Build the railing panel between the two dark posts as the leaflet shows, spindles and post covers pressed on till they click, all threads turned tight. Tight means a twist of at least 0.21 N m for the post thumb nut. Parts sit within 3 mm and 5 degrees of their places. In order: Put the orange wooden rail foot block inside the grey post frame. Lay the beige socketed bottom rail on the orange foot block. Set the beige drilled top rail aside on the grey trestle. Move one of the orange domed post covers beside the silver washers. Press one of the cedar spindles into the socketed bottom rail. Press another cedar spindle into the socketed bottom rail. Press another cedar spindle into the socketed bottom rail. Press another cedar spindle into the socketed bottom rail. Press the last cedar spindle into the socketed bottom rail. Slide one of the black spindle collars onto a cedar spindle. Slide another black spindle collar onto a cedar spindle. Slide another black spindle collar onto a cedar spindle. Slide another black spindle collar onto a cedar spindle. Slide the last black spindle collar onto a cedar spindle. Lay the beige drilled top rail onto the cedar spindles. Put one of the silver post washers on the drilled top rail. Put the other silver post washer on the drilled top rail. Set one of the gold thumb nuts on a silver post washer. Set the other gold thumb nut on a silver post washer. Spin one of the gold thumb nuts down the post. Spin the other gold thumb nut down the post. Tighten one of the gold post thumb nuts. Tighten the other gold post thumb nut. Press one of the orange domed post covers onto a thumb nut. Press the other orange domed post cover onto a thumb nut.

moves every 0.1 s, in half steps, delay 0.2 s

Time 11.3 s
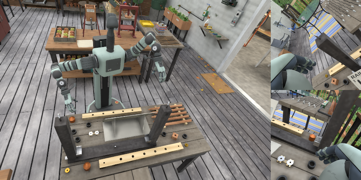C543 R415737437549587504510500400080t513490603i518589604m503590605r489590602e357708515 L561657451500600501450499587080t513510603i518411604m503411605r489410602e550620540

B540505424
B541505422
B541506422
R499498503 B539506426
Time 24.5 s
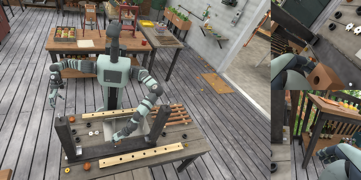C543 R382737441545587479459500409080t513490603i518589604m503590605r489590602e373708539 L503756380503600501596496528041t513490605i520436605m505435606r491464547e564670431

L498556505t502474494i498513497m500512496
L500536504t502477495i499512497m500511497
L503514501500500500500t502480497i499511498m500509498
Lt501482497i499510498m500508498
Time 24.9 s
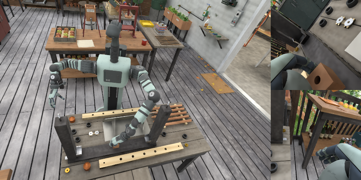C543 R382737441545587479459500409080t513490603i518589604m503590605r489590602e373708539 L501772382501600501597499525040t513489605i520436605m505436605r491464547e561681429

Lt501484498i499509499
Lt501485498i499508499m499507499
L501498502
Lt501482497i499509498m500507498
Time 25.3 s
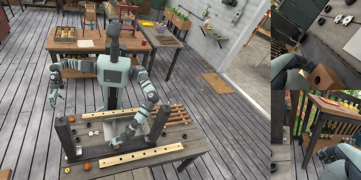C543 R382737441545587479459500409080t513490603i518589604m503590605r489590602e373708539 L501775382501600501597499525041t513489605i520436605m506436605r491464547e560683429

L501500502501500502500t501478496i499511498m500510497
L501506502504498503500
L500510500506498504500t502476495i499512498
L498510501m500510497
